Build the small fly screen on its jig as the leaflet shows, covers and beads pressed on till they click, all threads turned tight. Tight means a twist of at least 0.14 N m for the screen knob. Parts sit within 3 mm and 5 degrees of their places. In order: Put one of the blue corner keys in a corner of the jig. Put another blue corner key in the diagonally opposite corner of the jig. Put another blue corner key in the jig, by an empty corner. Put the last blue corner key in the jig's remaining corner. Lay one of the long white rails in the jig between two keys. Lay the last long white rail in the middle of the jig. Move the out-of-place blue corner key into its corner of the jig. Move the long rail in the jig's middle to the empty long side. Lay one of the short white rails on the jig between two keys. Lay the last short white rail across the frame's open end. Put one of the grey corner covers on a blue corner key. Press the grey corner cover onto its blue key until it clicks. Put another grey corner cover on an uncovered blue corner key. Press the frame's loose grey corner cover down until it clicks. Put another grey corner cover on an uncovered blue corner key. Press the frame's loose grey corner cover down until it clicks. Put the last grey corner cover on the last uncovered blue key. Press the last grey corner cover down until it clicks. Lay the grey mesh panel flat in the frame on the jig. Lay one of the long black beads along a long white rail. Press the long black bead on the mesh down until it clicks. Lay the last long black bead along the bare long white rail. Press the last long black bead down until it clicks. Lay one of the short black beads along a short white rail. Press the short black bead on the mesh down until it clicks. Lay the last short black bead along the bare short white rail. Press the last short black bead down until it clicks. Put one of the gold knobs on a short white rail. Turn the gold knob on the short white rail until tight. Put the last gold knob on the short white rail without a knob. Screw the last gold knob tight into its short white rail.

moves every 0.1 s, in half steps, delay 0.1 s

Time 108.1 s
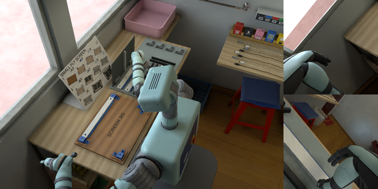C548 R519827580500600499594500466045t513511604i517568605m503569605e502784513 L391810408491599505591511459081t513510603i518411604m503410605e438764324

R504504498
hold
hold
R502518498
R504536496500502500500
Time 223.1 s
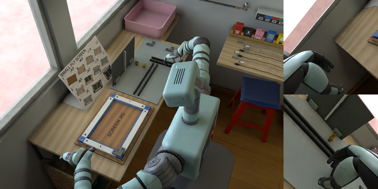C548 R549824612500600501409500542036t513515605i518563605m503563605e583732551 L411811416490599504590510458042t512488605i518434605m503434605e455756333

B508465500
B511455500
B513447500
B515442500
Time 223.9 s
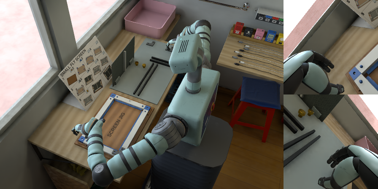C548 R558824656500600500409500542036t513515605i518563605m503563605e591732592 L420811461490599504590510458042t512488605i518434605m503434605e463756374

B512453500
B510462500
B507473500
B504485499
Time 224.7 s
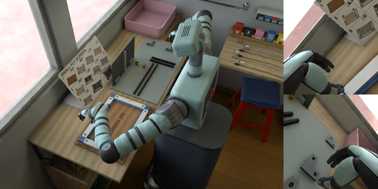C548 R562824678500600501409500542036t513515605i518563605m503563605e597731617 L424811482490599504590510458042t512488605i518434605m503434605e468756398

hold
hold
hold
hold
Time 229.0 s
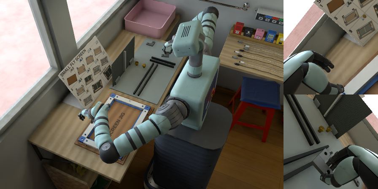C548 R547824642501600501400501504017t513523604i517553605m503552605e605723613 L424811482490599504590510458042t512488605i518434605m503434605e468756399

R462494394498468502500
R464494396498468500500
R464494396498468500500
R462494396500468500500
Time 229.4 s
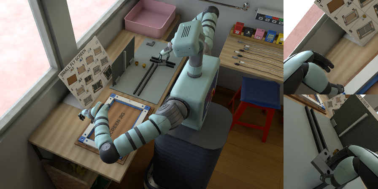C548 R539823620500600500402500481017t513523604i517553605m503552605e604722613 L424811482490599504590510458042t512488605i518434605m503434605e468756399

R464494396500470500500
R464494398498470500500
R464494396498470500500t500516496
R464494396500470500500
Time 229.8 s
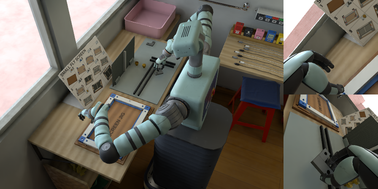C548 R531823597500600500409500459017t513523604i517553605m503552605e594721616 L424811482490599504590510458042t512488605i518434605m503434605e468756399

R464494398500470500500
R464494398498468500500
R464494398498470500500
R464494396500470500500
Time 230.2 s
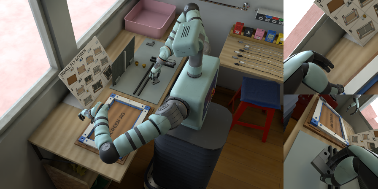C548 R523823578500600501419500441017t512523605i517553605m503552605e573719616 L424811482490599504590510458042t512488605i518434605m503434605e468756399

R464494396500470500500
R464494398498470500500
R464494398498470502500
R466496400500470502500
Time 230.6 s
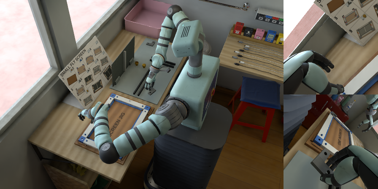C548 R514822552501600500437501422017t512523605i517553605m503552605e547718608 L424811482490599504590510458042t512488605i518434605m503434605e468756399

R468500404500470500500
R472508414498474500500
R478518430498480500500
R486526460498488502500
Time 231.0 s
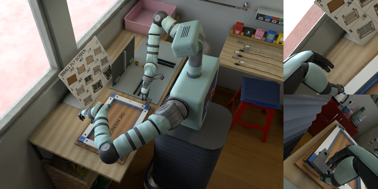C548 R506823531501600501456501410017t512523605i517553605m503552605e527720593 L424811482490599504590510458042t512488605i518434605m503434605e468756399

R496528484
R502518498
hold
R502498500
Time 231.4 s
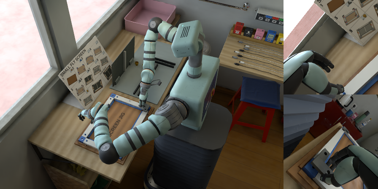C548 R504829526500600500461500408017t512523605i517553605m503552605e522726589 L424811482491599504590510458042t512488605i518434605m503434605e468756399

hold
hold
hold
R502498502500498500500
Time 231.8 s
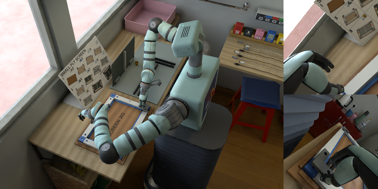C548 R504829526500600500461500408017t512523605i517553605m503552605e522726589 L424811482490599504590510458042t512488605i518434605m503434605e468756399

R500500502502496500500
R500500502502494500500
R500500502502494498500
R500502502502496500500
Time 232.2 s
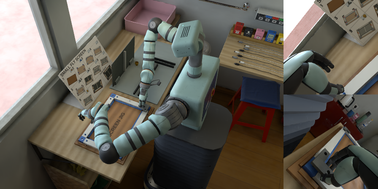C548 R503829526500600501463501407017t512523605i517553605m503552605e522726589 L424811482490599504590510458042t512488605i518434605m503434605e468756399

R500506502
R502508500
R502508500
R502506500
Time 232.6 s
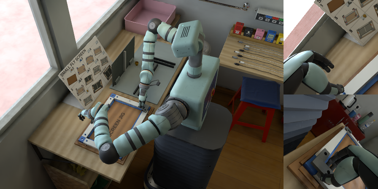C548 R503831526500600502465501406017t512523605i517553605m503552605e521727588 L424811482491599504590510458042t512488605i518434605m503434605e468756399

hold
hold
Rt500513496i500493498m501495498
Rt500504499i500498499m500498499
Rt500499500i500501500m500501500
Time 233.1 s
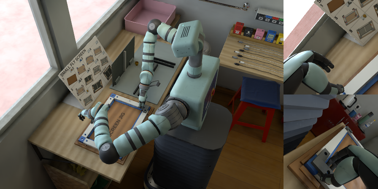C548 R503832526500600502465501406017t512523605i517553605m503552605e521728588 L424811482490599504590510458042t512488605i518434605m503434605e468756399

Rt500499500i500501500
Rt500498500i500502500m500502500
Rt500498500i500502500m500503500
Rt500495500i500506500m500507500
Ri500506500m500507500
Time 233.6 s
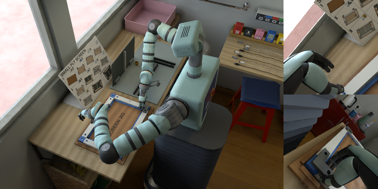C548 R503832526500600502465502406022t512520605i517555605m503555605e521728588 L424811482491599504590510458042t512488605i518434605m503434605e468756399

Rt501497500
hold
hold
hold
hold
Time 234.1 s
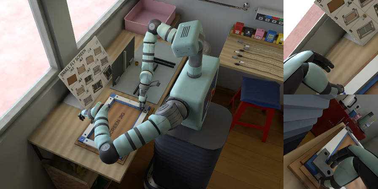C548 R503832526500600502465501406032t513517605i517561605m503562605e521728588 L424811482490599504590510458042t512488605i518434605m503434605e468756399

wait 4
R502490502
R504482502
R504478500
R504478498t500505500i500498500m500497500
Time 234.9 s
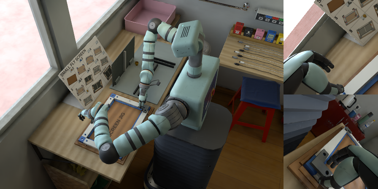C548 R503830526500600502465501406032t513517605i517561605m503562605e521726588 L424811482491599504590510458042t512488605i518434605m503434605e468756399

R508486496t500507500i500496500m500495500
R512494494498500500500t500507500i500496500
R516498492t500506500i500496500m500495500
R516500492t500505500i500496500m500495500
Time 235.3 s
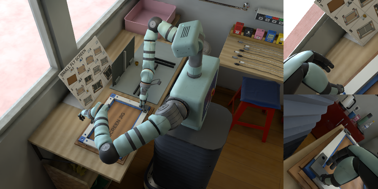C548 R505828525500600501465501406022t513523605i517558605m503557605e522724588 L424811482491599504590510458042t512488605i518434605m503434605e468756399

R516500492498500500500t500505500i500496500m500495500
R516498492t500505500i500496500m500495500
R512498494t500505500i500496500m500495500
Rt500505500i500496500m500495500
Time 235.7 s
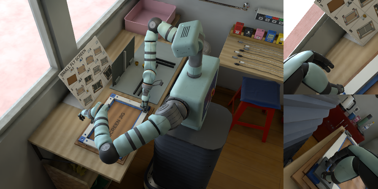C548 R508828523500600500465500406011t513529605i517553605m503551605e521725588 L424811482490599504590510458042t512488605i518434605m503434605e468756399

Rt499506500i500496500m500495500
Rt499506500i500496500m500495500
Ri500495500m500495500
R502504502i500495500m500496500
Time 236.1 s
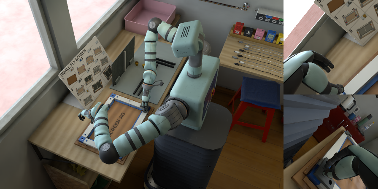C548 R508828523500600500465500406000t512535605i517548605m503545605e521725588 L424811482490599504590510458042t512488605i518434605m503434605e468756399

R502508500i500495500
R502510500t501503498i500499499
R502512500t501507497i500496498m501497498
R502514500t501512495i500494497m501496498
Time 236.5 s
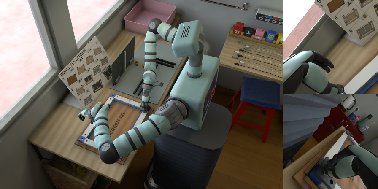C548 R508829523500600500465500406000t512536605i518545605m503543606e521727588 L424811482490599504590511458042t512488605i518434605m503434605e468756399

Rt502518493i499490496m501494497
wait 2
R500512498
hold
R502494502
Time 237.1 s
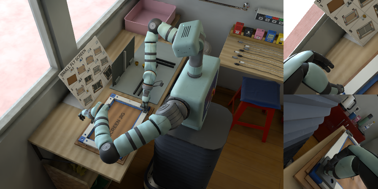C548 R508830523500600500465500406000t512538604i517544605m504541605e521727588 L424811482490599504590510458042t512488605i518434605m503434605e468756399

R506474510
R514456524m500496498
R530460556t502506497i500497498m500502499
R542474584t501489500i501510500m499514500
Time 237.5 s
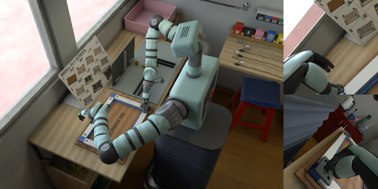C548 R509824527500600500465500406000t512538604i517544605m504541605e524722591 L423812482491599504590510458042t512488605i518434605m503434605e468756399

R548490598500502500500t500478500i501518500m499521501
R548498602t500478501i500517501m499519501
R548500600
R546502600500502500500t500493500
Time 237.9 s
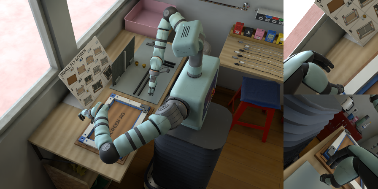C548 R520822549500600500464499407029t513519605i518561605m503561606e544719606 L424811482490599504590510458042t512488605i518434605m503434605e468756399

R546502600
R548500600e606504528
R548500600500502498500e612510522
R548502602e610518514
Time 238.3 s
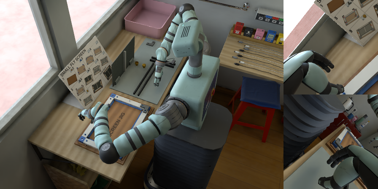C548 R529823570499600499463499407035t513515604i517563606m503564605e568719615 L424811482490599504590510458042t512488605i518434605m503434605e468756399

R546502602502502500500e596520504
R546502600e580516498
R546502600502502498500e564516496
R546500600
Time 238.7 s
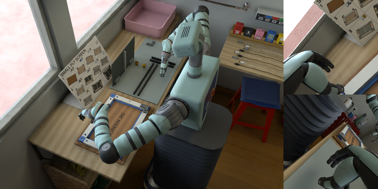C548 R540823593499600499461499408035t513515604i517563606m503564605e591723617 L424811482490599504590510458042t512488605i518434605m503434605e468757399

R546502598502502500500
R546502598
R546500598500502500500
R544500598
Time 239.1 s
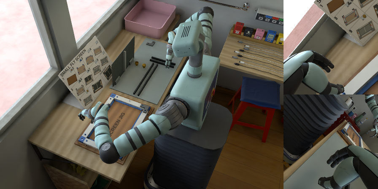C548 R549824612499600499460499408035t513515604i517563606m503564605e598725616 L424811482490599504590510458042t512488605i518434605m503434605e468756399

R544502598502502500500
R544502598
R544500594502502498500
R540500588
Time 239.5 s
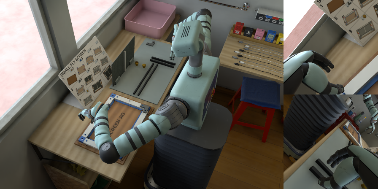C548 R560825637499600499459499409035t513515604i517563606m503564605e596729617 L424811482490599504590510458042t512488605i518434605m503434605e468756399

R532502574
R524502558502500500500
R514500532
hold
